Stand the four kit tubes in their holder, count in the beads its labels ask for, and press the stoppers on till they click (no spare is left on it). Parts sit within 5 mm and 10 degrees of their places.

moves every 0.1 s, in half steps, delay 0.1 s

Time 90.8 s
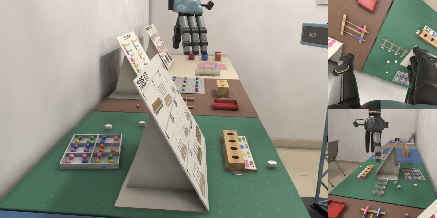C516 R519534579499600500531500405152t500408676i530590678m500590678r470590678e599382600

hold
Ri500503499r500503499
Ri500513494r500513494
Ri500520490r500520490
Ri500528483r500528483
Ri500522485r500522485
Ri500512491r500512491
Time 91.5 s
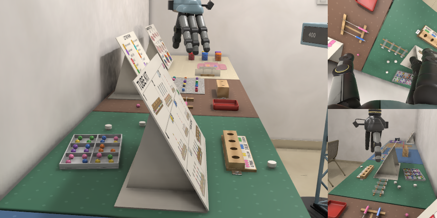C516 R519534579499600500531500405152t500407676i530615665m500590678r470615665e599382600

Ri500506495r500506495
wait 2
R502500500
R508500502 B503500500
R514500503 B506500500
R515500506 B509500500
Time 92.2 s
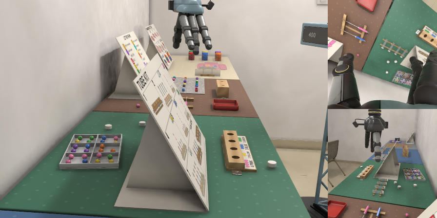C516 R519533579499600500531500405152t500407676i530623658m500590678r470623658e599382599

R519500507 B511500500
R525500508 B513500500
R527500509 B514500500
R527498509 B515500500
R529500509 B515500500
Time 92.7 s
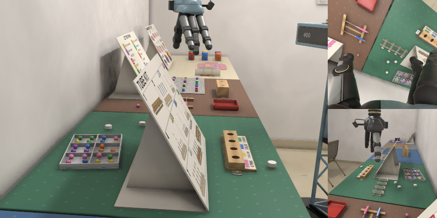C516 R519534579499600500531500405152t500407676i530623658m500590678r470623658e597380598

R527500509 B515500500
R525500508 B513500500
R521500507 B511500500
R517500506 B508500500
R512500503 B506500500
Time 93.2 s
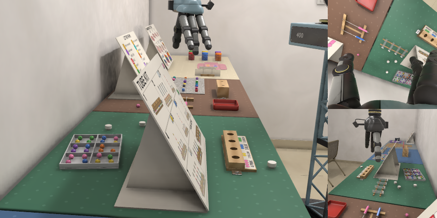C516 R519534579499600500531500405152t500407676i530623658m500590678r470623658e595377596

hold
hold
hold
hold
hold
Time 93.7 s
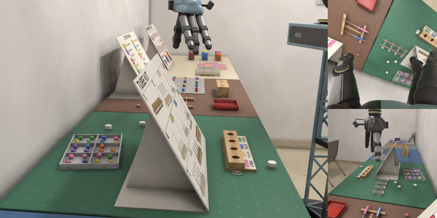C516 R519534579499600500531500405152t500407676i530623658m500590678r470623658e594377595

R500498500e509504498
Re515510498
Re521516497
Re524518496
Re526522496
Re528526495
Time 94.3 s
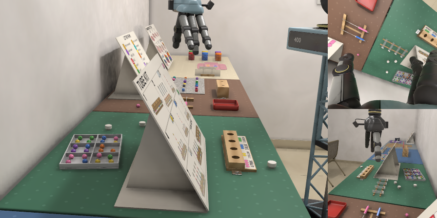C516 R519533579499600500531500405152t500407676i530623658m500590678r470623658e598380595

Re529528493
Re529528493
Re527528492
Re524528494
R500500500e522526493
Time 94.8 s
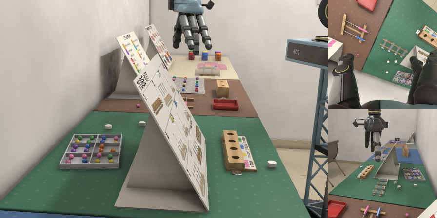C516 R519533579499600500531500405152t500407676i530623658m500590678r470623658e605387593

R500502500e518522494
Re512518495
hold
hold
hold
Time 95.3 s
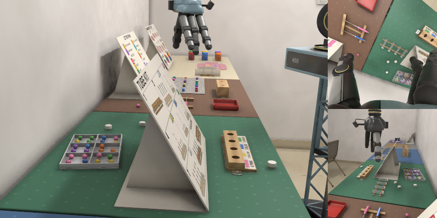C516 R519533579499600500531500405152t500407676i530623658m500590678r470623658e610392591

hold
hold
R500486500t500501500
R500470498500502500500t500504500m500496500
R507450489500516498500t500507500m500493500
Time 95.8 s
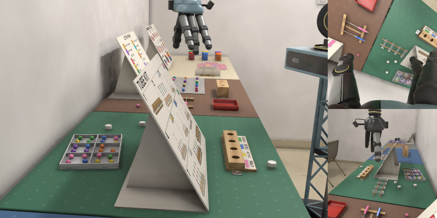C516 R519533579499600500531500405152t500408676i530623658m500590678r470623658e610392591

R513442481501532494500t500509500m500490500
R521444466502550492500t500510499m500490499
R524458455502562490500t500510499m500490499
R524476446503566488500t500508500m500490500
R523494444505566489500t500507500m500490500
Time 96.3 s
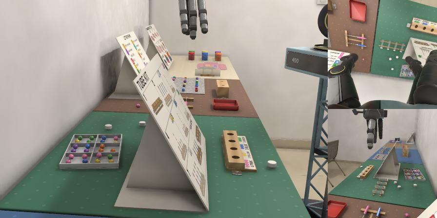C516 R523519572504600500497500400131t500421676i530623658m500576678r470623658e618389585

R520510447507566489500t500506500m500489500
R515520450507566489500t500507500m500489500
R507532458509566490500t500507500m500489500
R501540465509566490500t500508499m500489500
R497542470511566490500t500508500m500488500
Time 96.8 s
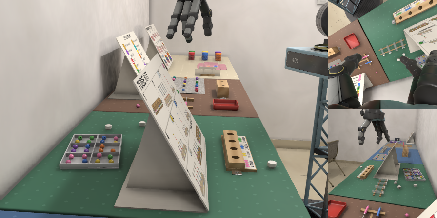C516 R528521560512599500445507417108t500430676i530623658m500561678r470623658e613390581

R493544478513566491500t500509500m500488500e448526495
R489546485513566491500t500509500m500488500
R486548490515566491500t500509500m500488500
R485546494517566492500t500509500m500488500
R484548498517564492500t500509500m500488500
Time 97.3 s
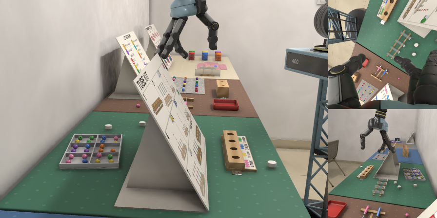C516 R526534553523597501407522472076t500442676i530623658m500542678r470623658e598397579

R483548504518564492500t500510500m500488500
R480546505518564492500t500511500m500490500
R482546506521564491500t500512500m500495500
R482546508523562491500t500512500m500497500
R481548510525562492500t500512500
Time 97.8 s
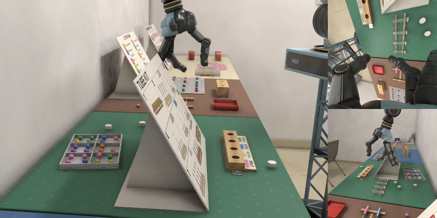C516 R521547554532595501411530533047t500456676i530623658m500526678r470623658e584405575

R481548510525562492500t500512500
R482550512525562492500t500504499m500494499
R481552512527560492500t500513496i500498501m500478492r500498501
R482556512529560493500t500503500i500501499m500501500r500501499
R484558513531560491500t500503500m500501501e451548475
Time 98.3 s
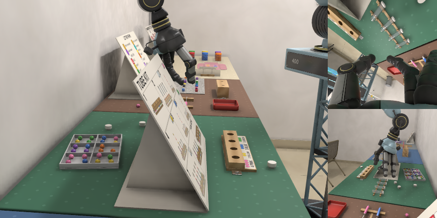C516 R517558557540592501443524579030t500469676i530623658m500522677r470623658e570415568

R484562513531558491500t500500502m500512504
R487566511531556493500i500505496r500505496
R490564506528550495500
R493558504524542496500i500502498r500502498
R497548505516526496500
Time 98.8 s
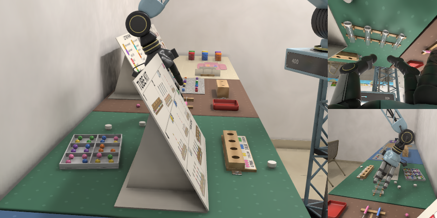C516 R513576560549587501499499600027t500473676i530624657m500524678r470624657e557430560

R499536504507512498500
R500518500
hold
hold
hold
